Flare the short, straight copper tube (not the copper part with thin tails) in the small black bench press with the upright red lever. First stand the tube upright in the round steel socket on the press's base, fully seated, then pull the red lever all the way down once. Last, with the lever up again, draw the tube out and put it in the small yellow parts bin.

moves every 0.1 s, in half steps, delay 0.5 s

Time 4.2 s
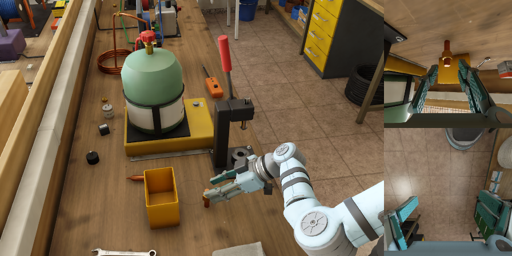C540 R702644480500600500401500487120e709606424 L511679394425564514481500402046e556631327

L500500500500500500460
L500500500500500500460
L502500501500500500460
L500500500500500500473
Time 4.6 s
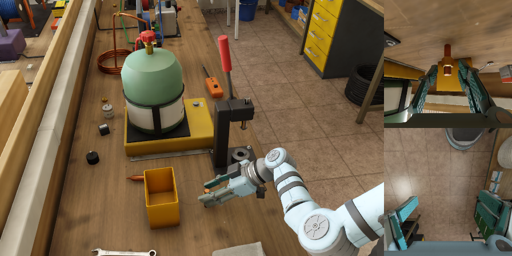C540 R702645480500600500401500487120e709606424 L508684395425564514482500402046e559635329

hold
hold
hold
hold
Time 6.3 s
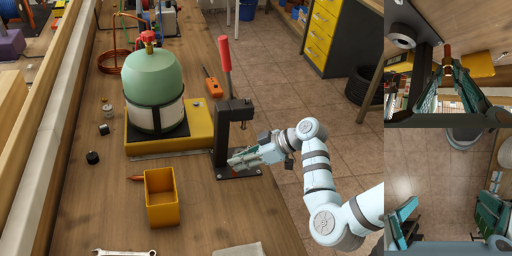C540 R702645480500600500401500487120e709606424 L532670415428565523467497406021e570646341

L460510535503506500500
L469504512
L487500501
L500498497
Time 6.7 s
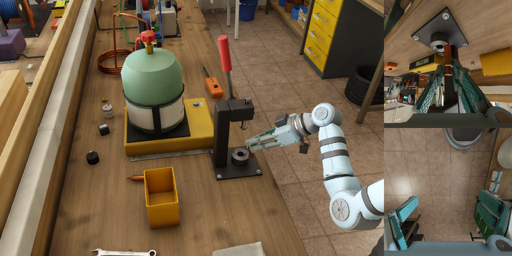C540 R702645480500600500401500487120e709606424 L544669432431565532456497410021e588654357

hold
hold
hold
L496502502
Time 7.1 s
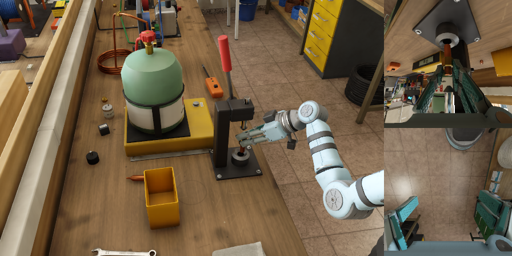C540 R701645481500600500401500487120e709606424 L538671439432565535452497412021e585651362

L495504504
L497504505499500502500
L499506502
L501508498
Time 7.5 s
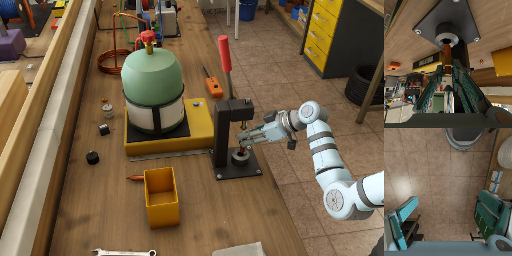C540 R702645480500600500401500487120e709606424 L539670439432564535452497412021e585651362

L501510498
L500510500
L500510500
L501510498
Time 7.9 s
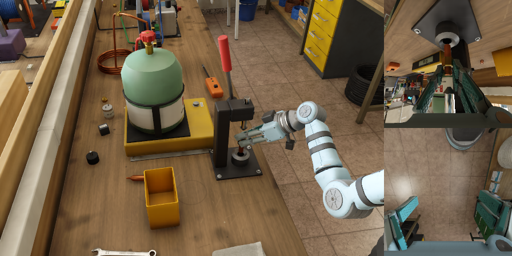C540 R702644480500600500401500487120e709606424 L538671440432564535452497412021e585651362

L501510498
L500510500
L500508500
L501508498
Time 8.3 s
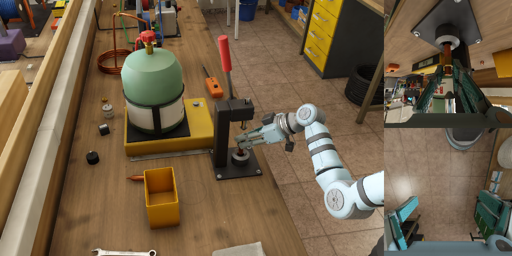C540 R702645480500600500401500487120e709606424 L538674440432564535452497412021e586651362

L501510498
L500510500
L500508500
L501508498
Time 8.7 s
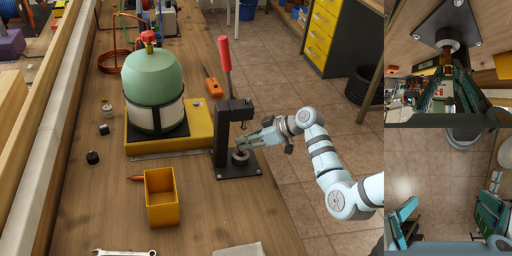C540 R702645480500600500401500487120e709606424 L538676440432564535452497412021e586652362

L501510498
L502510501
L502510501
L500508500500502500516
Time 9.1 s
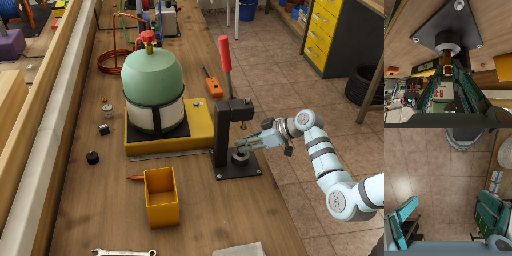C540 R702645480500600500401500487120e709606424 L538678440432564535452497412021e587652361

hold
hold
L501498498
hold
